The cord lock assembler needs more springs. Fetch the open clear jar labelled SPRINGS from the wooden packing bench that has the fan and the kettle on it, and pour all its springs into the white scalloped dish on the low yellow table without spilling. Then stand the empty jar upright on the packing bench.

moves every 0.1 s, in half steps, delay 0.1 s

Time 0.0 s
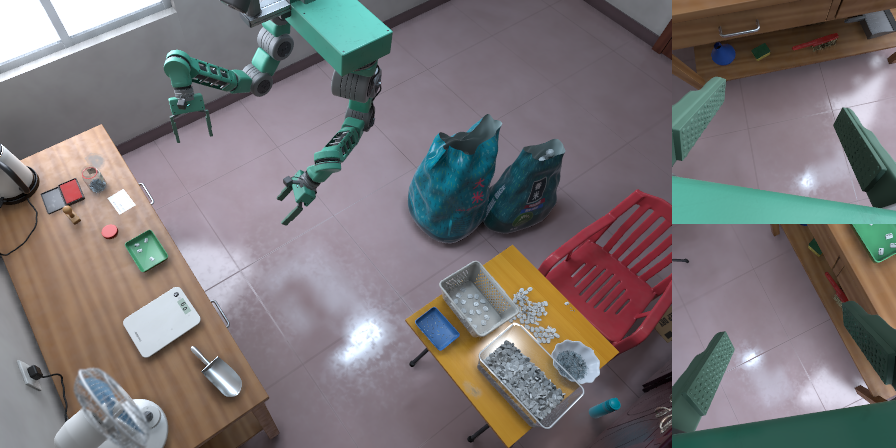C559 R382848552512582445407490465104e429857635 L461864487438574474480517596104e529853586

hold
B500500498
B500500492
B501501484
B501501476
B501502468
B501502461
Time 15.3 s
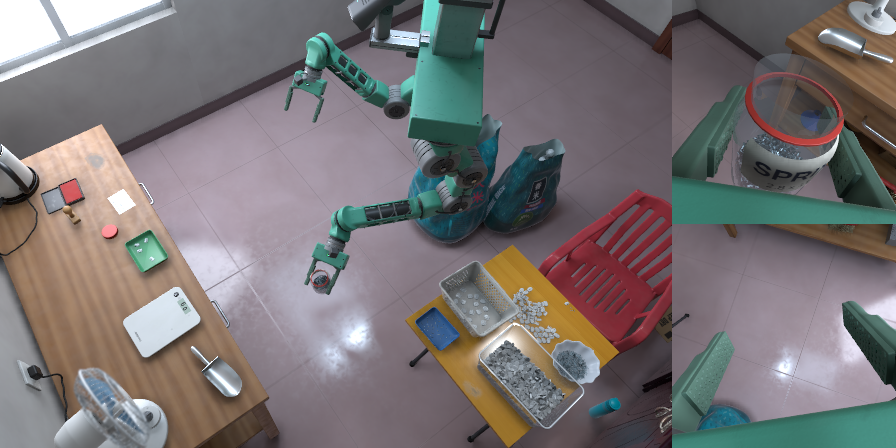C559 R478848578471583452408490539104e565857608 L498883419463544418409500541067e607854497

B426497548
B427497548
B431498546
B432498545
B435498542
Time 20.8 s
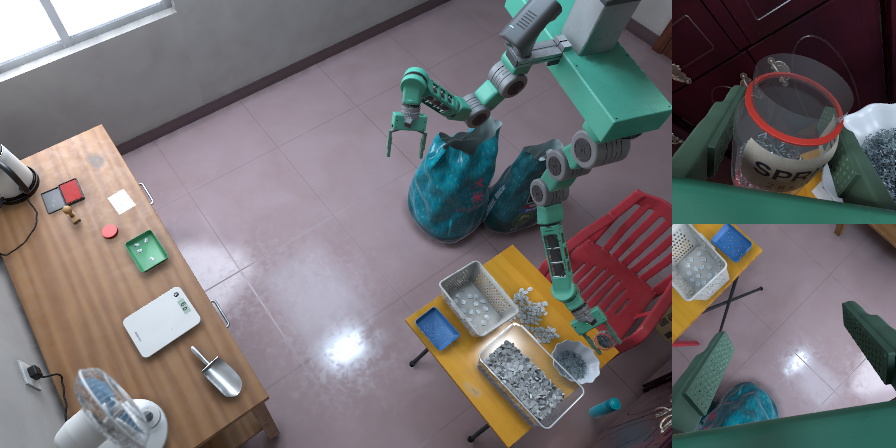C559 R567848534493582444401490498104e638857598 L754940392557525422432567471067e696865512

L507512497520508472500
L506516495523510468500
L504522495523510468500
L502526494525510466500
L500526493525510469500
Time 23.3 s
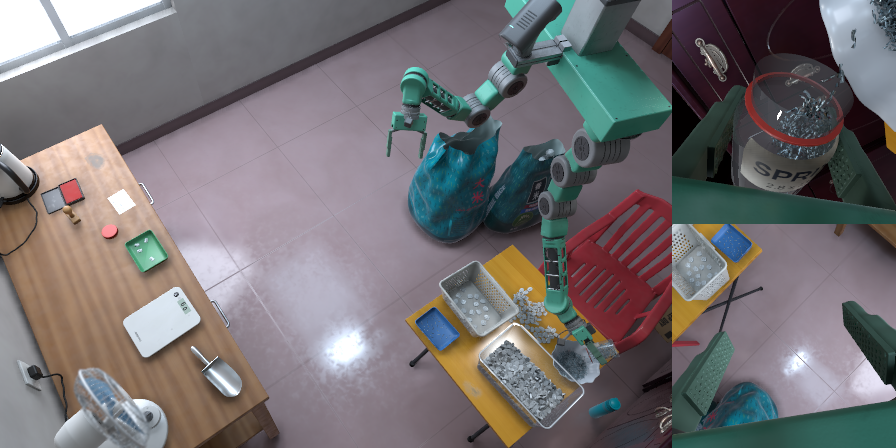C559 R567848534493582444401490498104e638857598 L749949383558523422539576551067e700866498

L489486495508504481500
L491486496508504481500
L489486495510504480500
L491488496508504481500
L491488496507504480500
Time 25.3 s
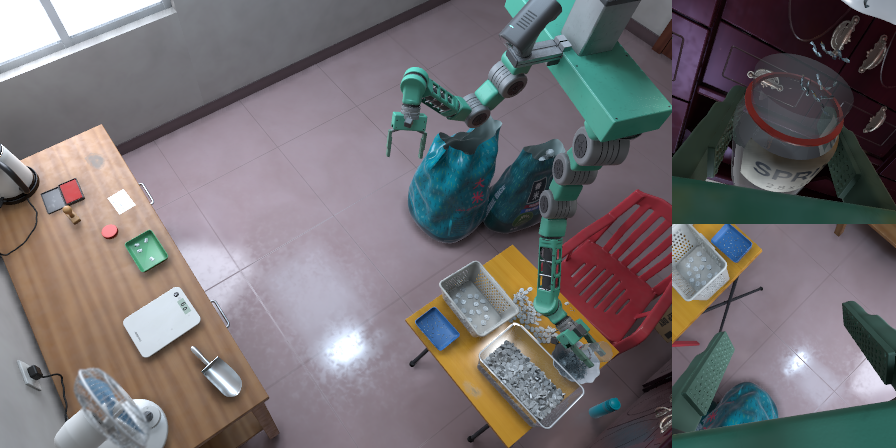C559 R567848534493582444401490498104e638857598 L739941381559511420578520559067e700866498

hold
L500500500
hold
hold
hold
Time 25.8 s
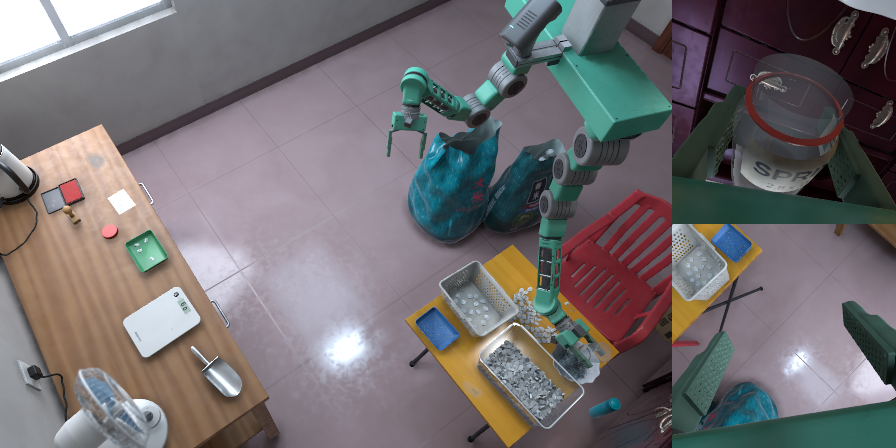C559 R567848534493582444401490498104e638857598 L739941381558511420579514559067e700866498

hold
hold
hold
L500486500497498508500
L500470500492498519500
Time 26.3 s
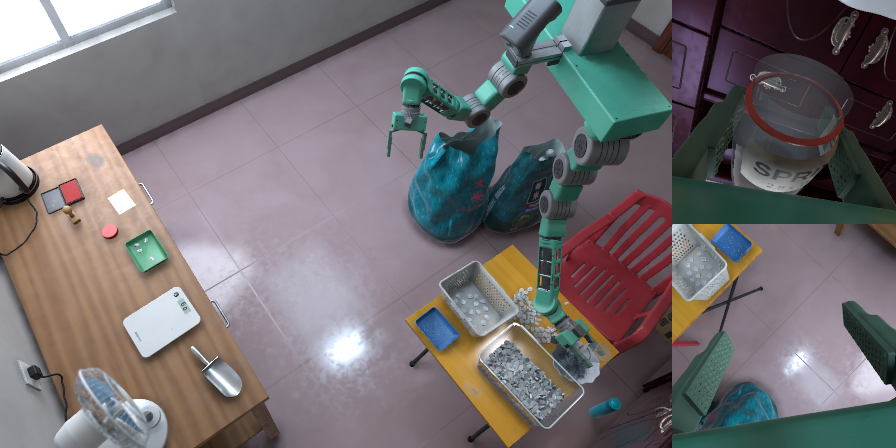C559 R567848534493582444401490498104e638857598 L739941381559511420579515559067e700866498

L500452500485496534500
L499442502480494545500
L498428499476490554500
L496420499472488559500
L487418501472488563500
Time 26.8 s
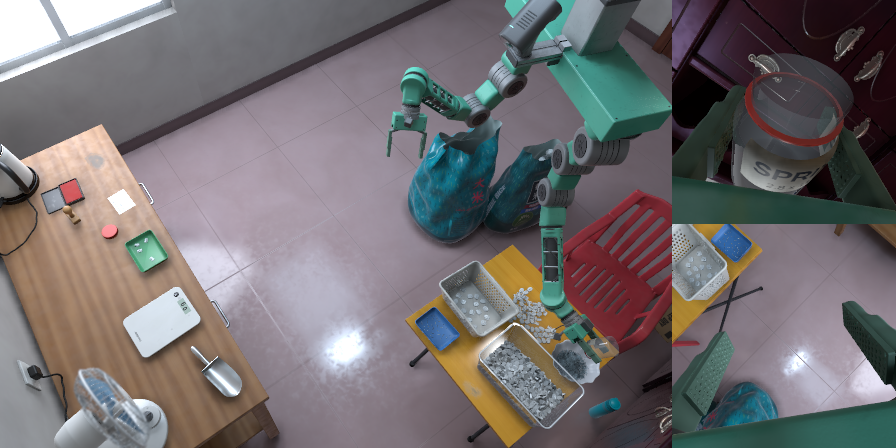C559 R567848534493583444401490498104e638857598 L739928381558519421565548559067e700864509

L472422505470490565500
L454426509470492565500
L436430510470494565500
L416434514472496566500
L404438517473496565500
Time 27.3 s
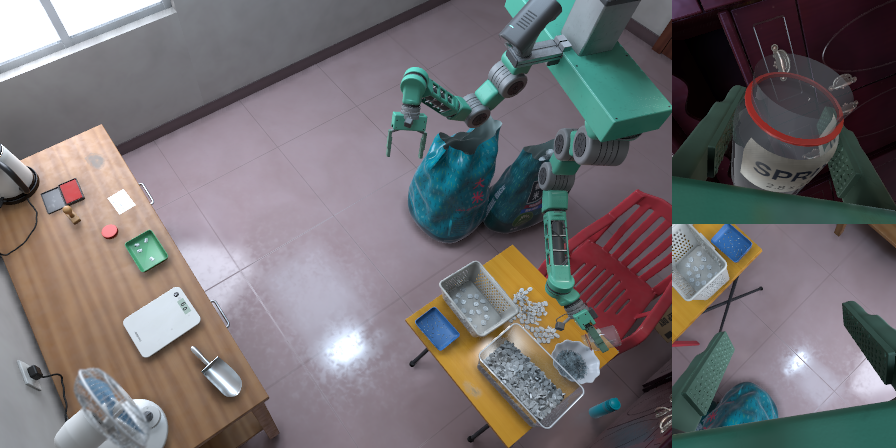C559 R567848534493583444401490498104e638857598 L729910383551529419524586546067e701858521

L393440519475498566500
L383444519478498565500
L376450522482500566500
L373454522482500566500
L370460522485500565500
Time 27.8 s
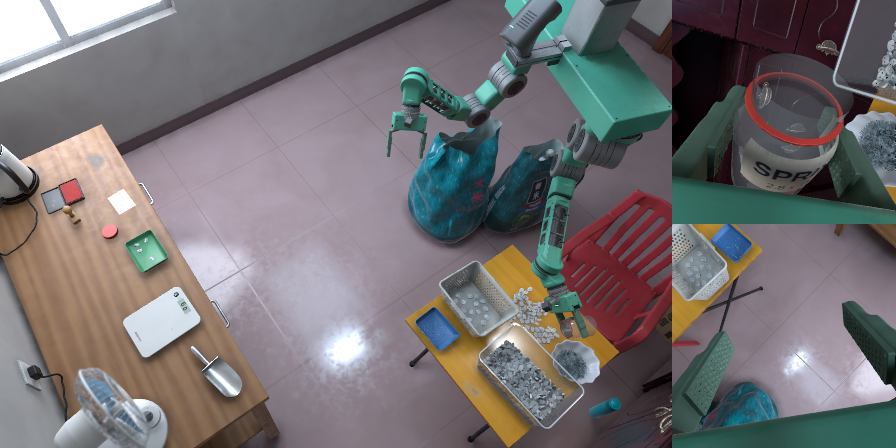C559 R567848534493583444401490498104e638857598 L702896388534537414472592529067e711853529

L369464524486498567500
L368466523490496569500
L372468524491494570500
L378474523493492571500
L389480521496490571500
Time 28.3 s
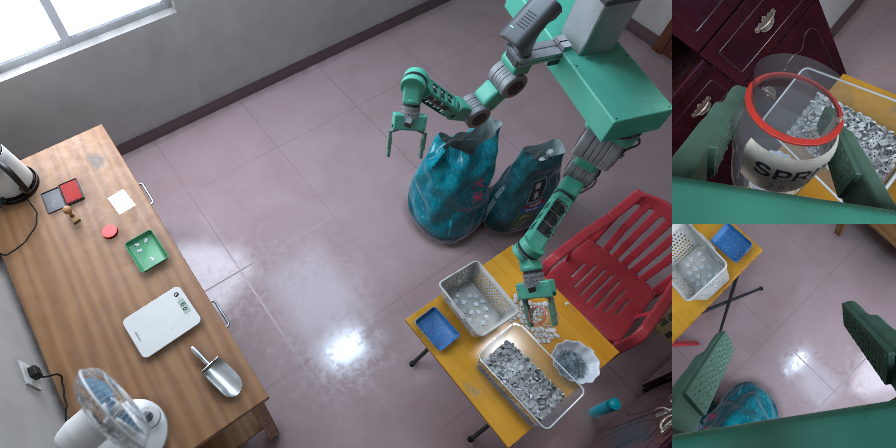C559 R567848534493583444401490498104e638857598 L671887394514542410426565519067e722852524

L407484517497486569500
L425486512498484568500
L449492510498482560500
L468494507500484552500
L485498504500486537500
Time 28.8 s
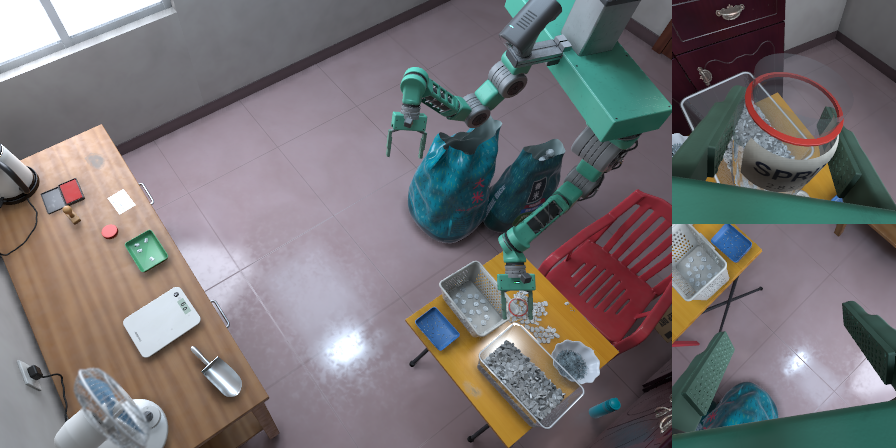C559 R567848534493582444401490498104e638857598 L652883397502544410402516506067e723855516

L492498501501490526500
L497500500501494513500
hold
hold
L500500500500500500500
hold
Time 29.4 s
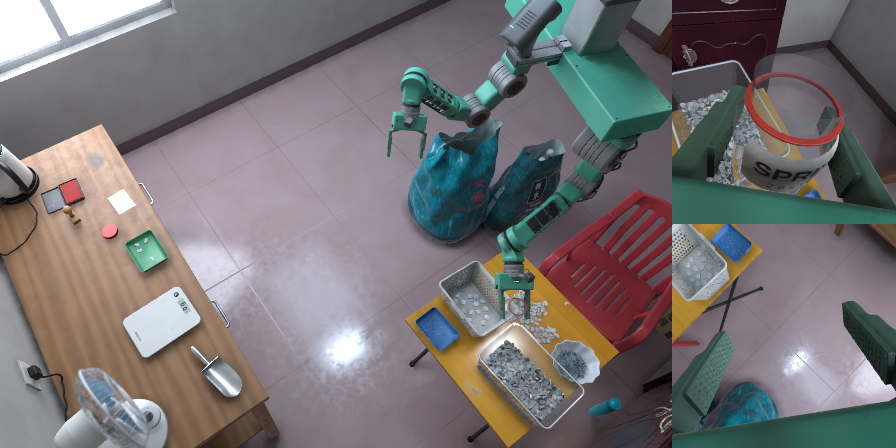C559 R567848534493582444401490498104e638857598 L651883398500544410400501500067e723856515

B502500499
B505500497
B510500493
B516500489
B523499486
B528499483
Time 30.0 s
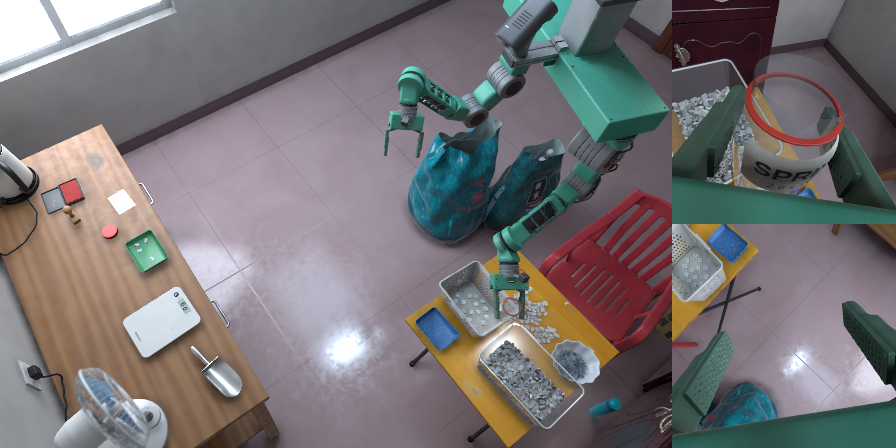C559 R563848535492582444400490500104e635857597 L644883397498544410400501502067e718856514

B533499479
B538499475
B543499472
B549498469
B553498466
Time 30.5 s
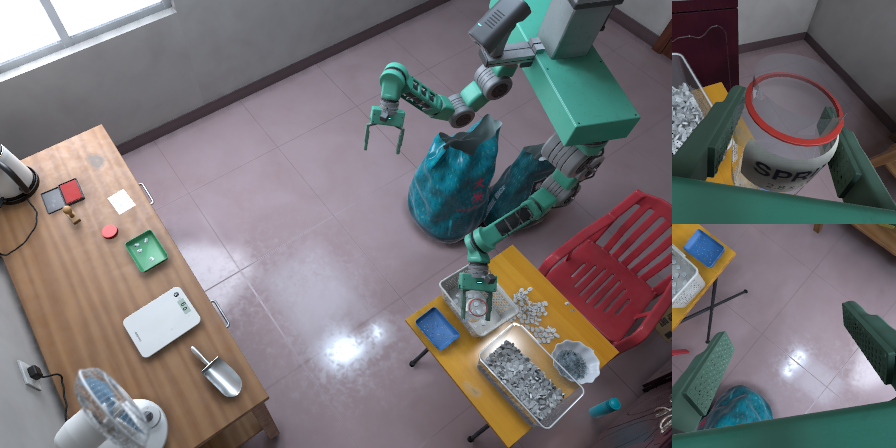C559 R545848541488582445401490508104e621857597 L615883397491544411400501510067e698856507

B556498464
B560497461
B563497459
B566497457
B570497455
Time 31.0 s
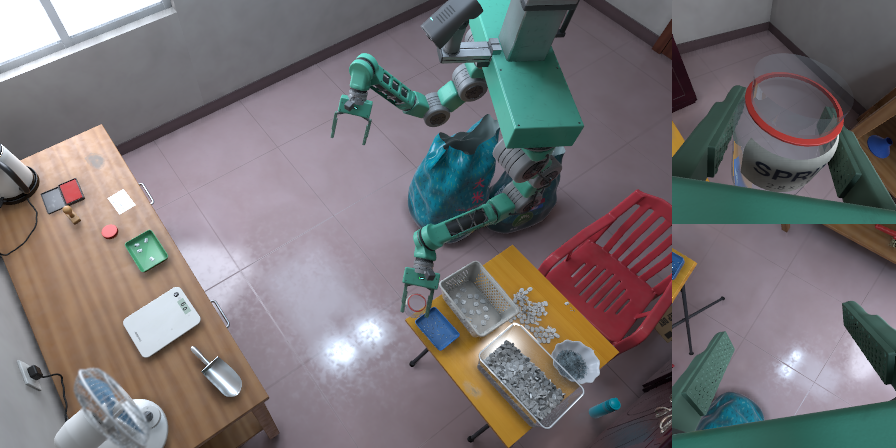C559 R515848554480582447403490521104e598857599 L564883401479544413403501523067e662856499

B572496453
B575496452
B576496451
B577496451
B576496451
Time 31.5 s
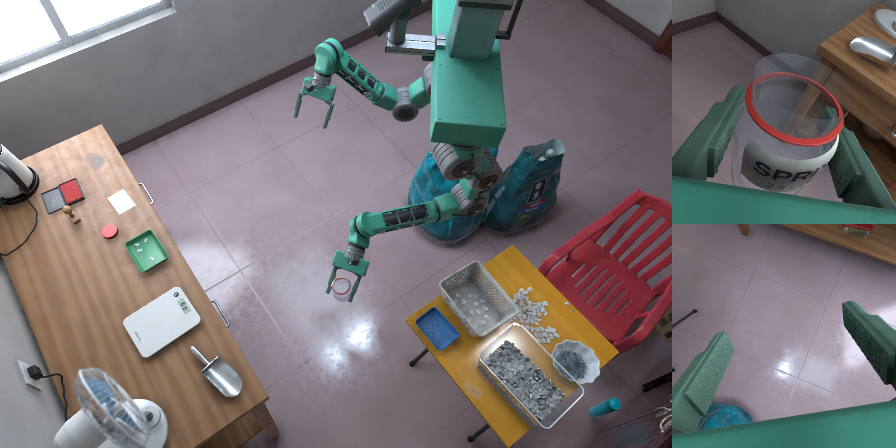C559 R480848575471582451408490537104e570857606 L503883417465544417408501539067e615856497

B576495450
B576495450
B577496451
B576496451
B574496452
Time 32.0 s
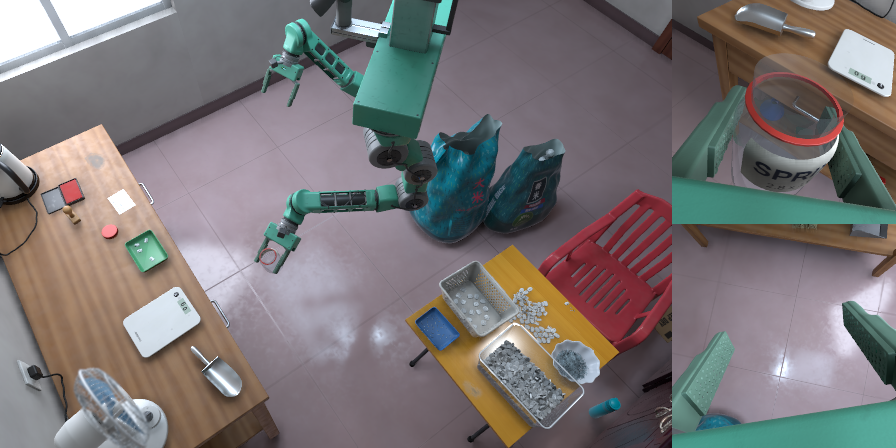C559 R448848605463582457416490553104e542857618 L442883445451544425417501555067e567856503

B572496453
B570497455
B566497457
B564497459
B560497461
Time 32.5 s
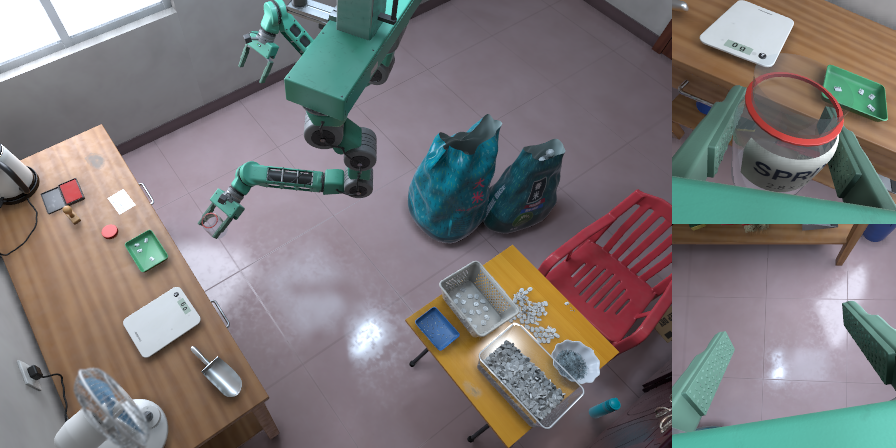C559 R423848637456582464426490567104e518857634 L390883480439544434427501568067e523856516

B557498463
B552498466
B548498469
B543498473
B539499475
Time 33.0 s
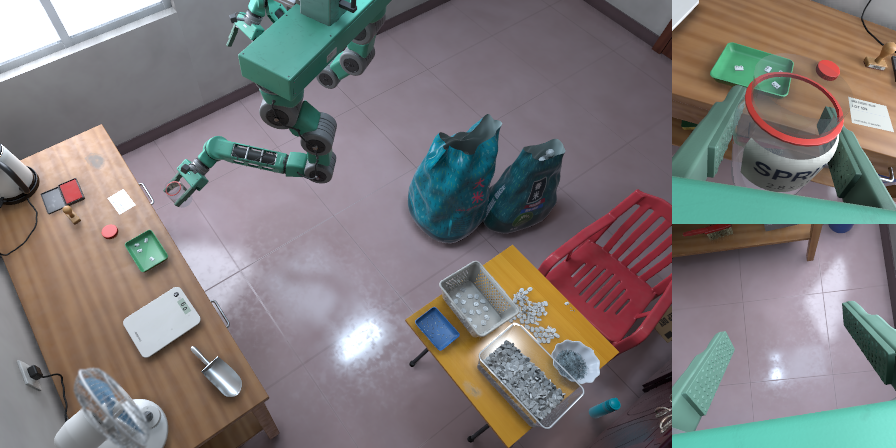C559 R407848664452582470435490576104e502857649 L354883513431544443437500577067e492856531

B534499478
B528500482
B523500486
B517500489
B511500493
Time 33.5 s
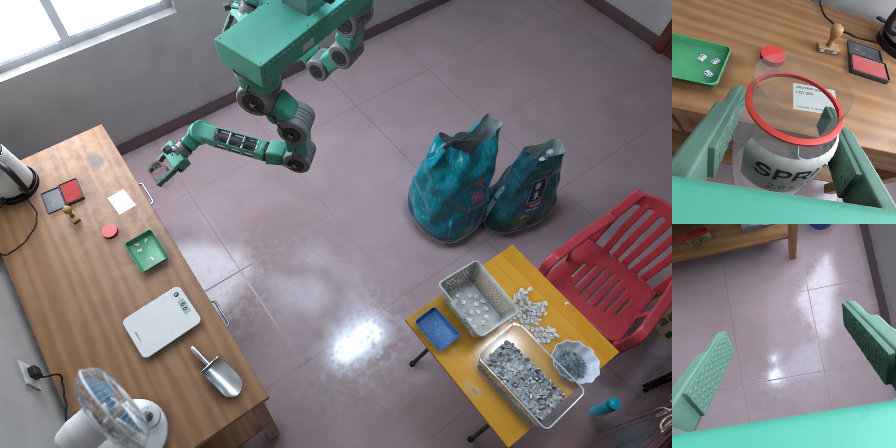C559 R400848681450582473441490580104e493857659 L336883534427544448443500582067e474856542

B505500496
hold
hold
hold
hold
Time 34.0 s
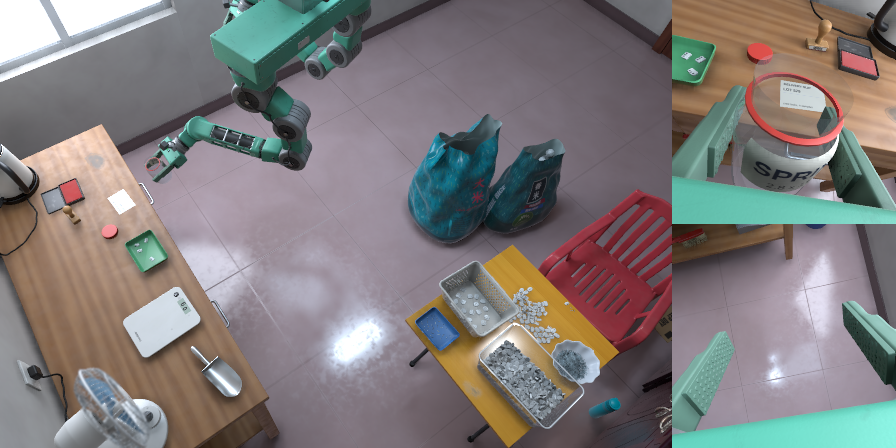C559 R399848684450582474442490581104e492857660 L333883538426544450444501583067e471856544

L479500502499502502500
L456500503498504503500
L425500508497506508500
L403500511496508509500
L387502513495508511500
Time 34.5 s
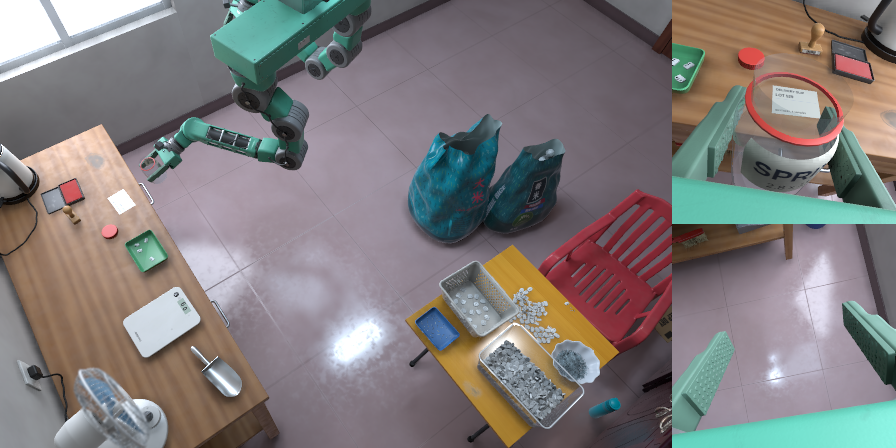C559 R399848684450582474442490581104e492857660 L326883538424542450446500584067e466858546

L380502512495510511500
L377502513495510511500
L375502513495510511500
L376504514495510511500
L379510514495510511500
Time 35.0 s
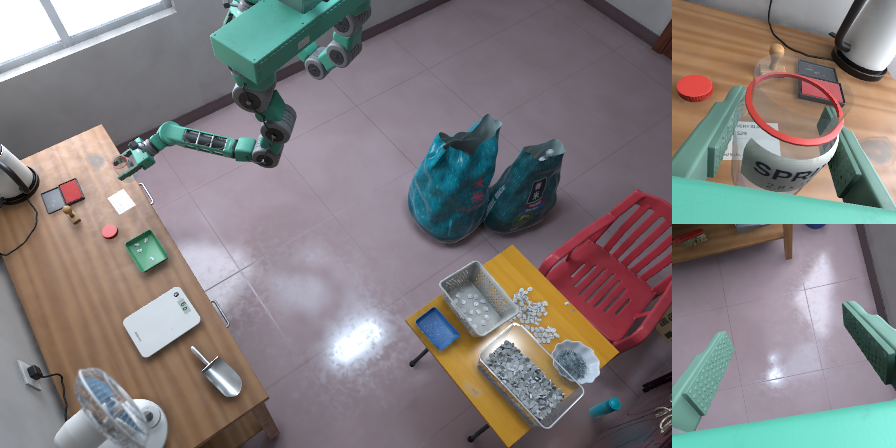C559 R399848684450582474442490581104e492857660 L298884541417533454452500588067e443863552

L382520513496510509500
L387534513497508508500
L399552511
L417568509499504502500
L444572506
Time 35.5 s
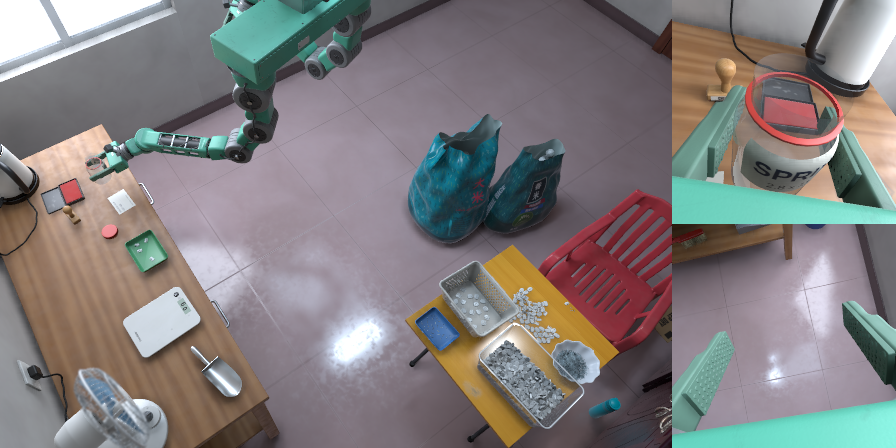C559 R399848684450582474442490581104e492857660 L270890544413525458457500590067e418860556

L468566504500502500500
L488550503
L496538502
L499522502
hold
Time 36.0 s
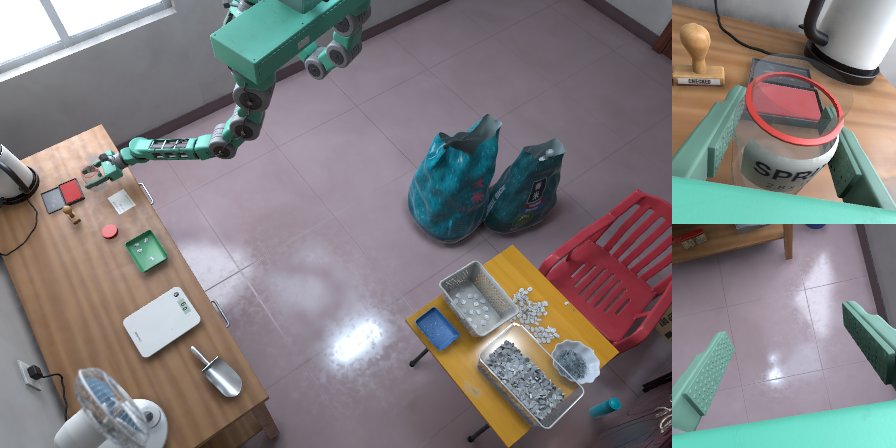C559 R399848684450582474442490581104e492857660 L262904545412525459458500591067e406857557

hold
hold
L500500500500500500523
hold
hold
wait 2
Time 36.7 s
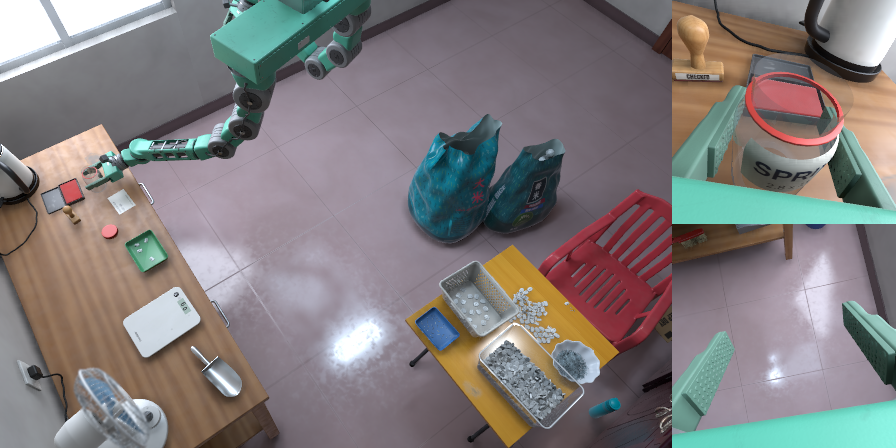C559 R399848684450582474442490581104e492857660 L262905545412525459458500591067e406857558

hold
hold
hold
L508498503500500500514
L523492509
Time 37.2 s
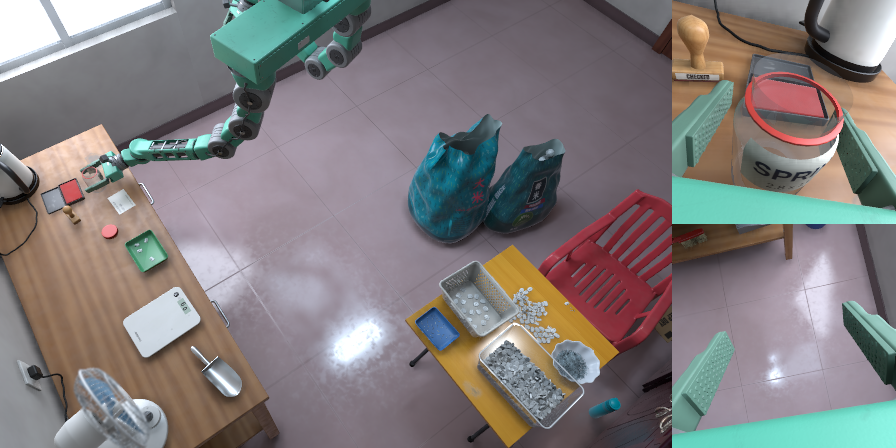C559 R399848684450582474442490581104e492857660 L262905545412525459458500591090e406857558

L543486519
L565478530500498500500
L579470535502498497500
L587460540504500491500
L582458537508500481500
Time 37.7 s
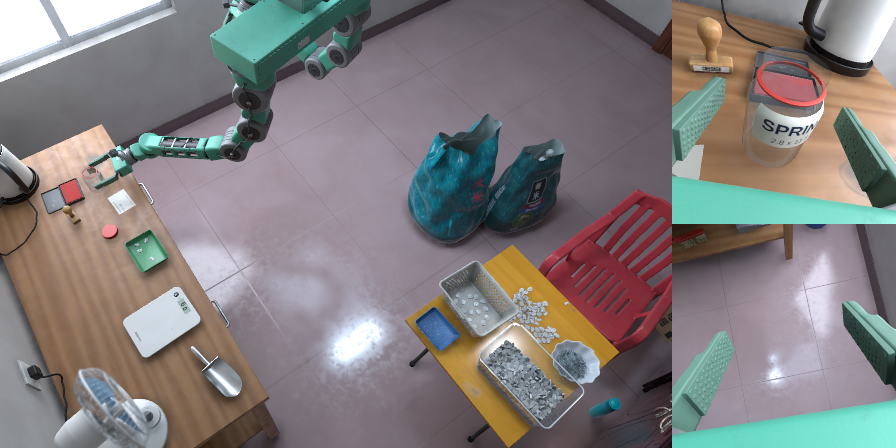C559 R399848684450583474442490581104e492857660 L273901550412526459457499590104e418861557

L574456534512500474500
L562458530515500469500
L555460527515500466500
L551462525516500464500
L550464523516500464500
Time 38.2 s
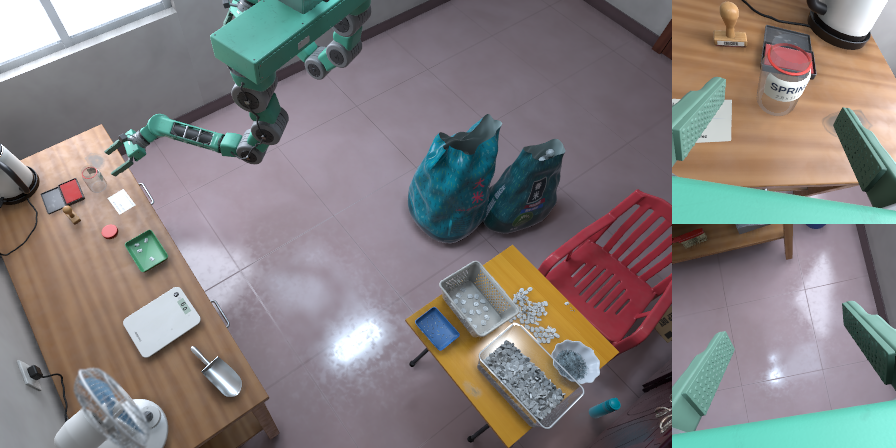C559 R399848684450583474442490581104e492857660 L291891558420547463458500591104e432861555

L548464525516500464500
L545466523515500466500
L539472518513500472500
L528480513510500480500
L517488507507498487500
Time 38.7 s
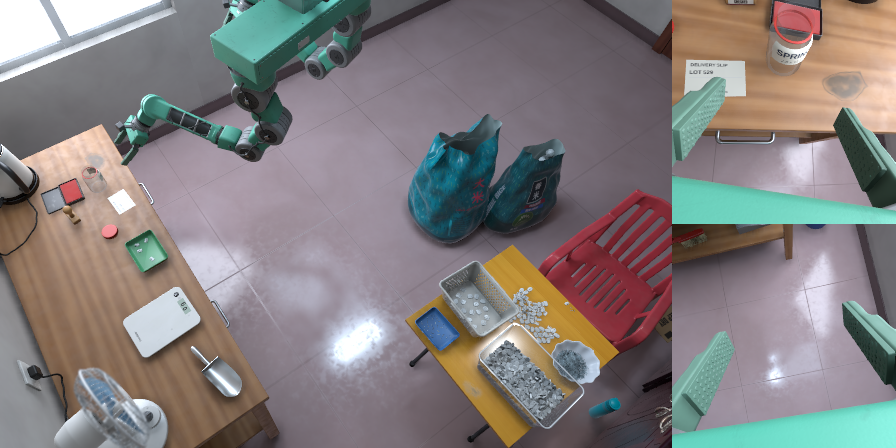C559 R399848684450582474442490581104e492857660 L302883563435570470458500591104e431858556

L508494503
hold
hold
hold
hold
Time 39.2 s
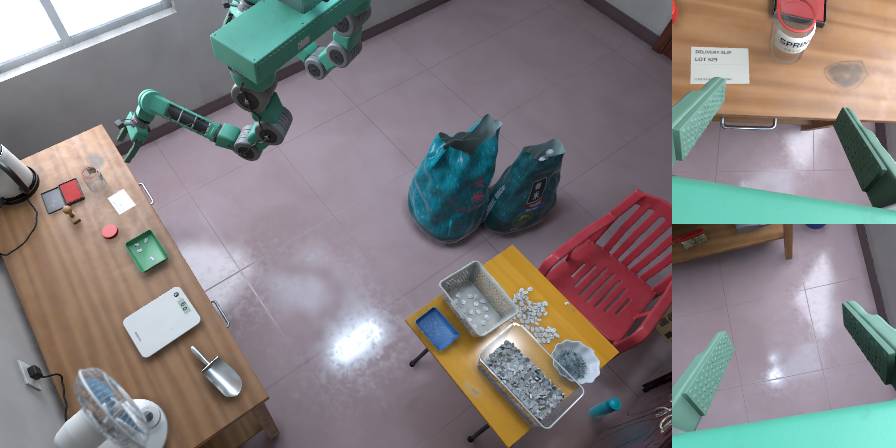C559 R399848684450582474442490581104e492857660 L304881564440574472457500590104e430857556

hold
hold
hold
hold
hold
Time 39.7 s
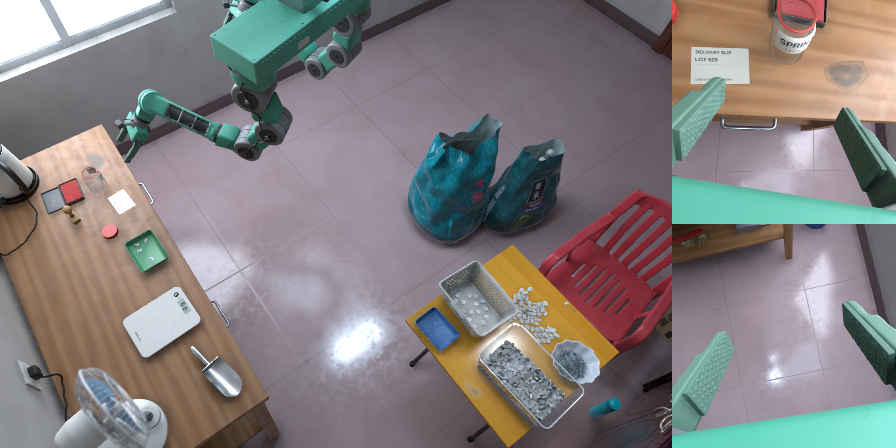C559 R399848684450582474442490581104e492857660 L304881564440574472457500590104e430857556

done
